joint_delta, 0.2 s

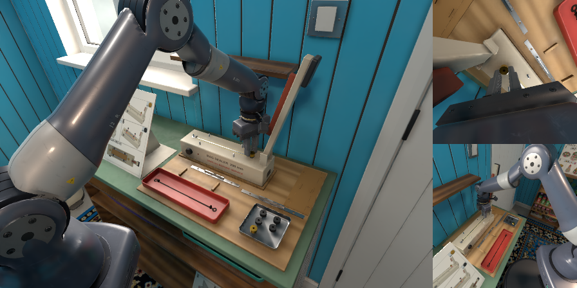R joints 43 59 64 0 57 104, 469 -388 104, 0 0 -100, -53 85 0, 18. Torso joints 584. Base. Camera -168 -311 600, 81 4 -59, 1 -100 -6

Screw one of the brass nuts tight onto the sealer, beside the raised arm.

R501504493500504716498 B500500500
